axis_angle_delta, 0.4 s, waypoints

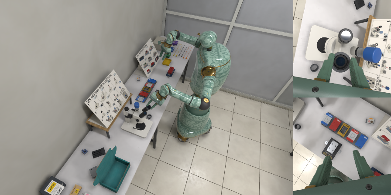R 474 -4 411, 32 18 -93, 50 -87 0, 46. L 519 534 319, 55 21 -81, 83 -25 50, 32. Base. Camera 427 1438 1443, 9 -66 -75, -99 -14 1

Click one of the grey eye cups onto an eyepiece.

right position: 0.0 0.0 0.0; rotation: 0.66 -0.32 0.68 0.1
left position: 0.4 -0.1 -0.8
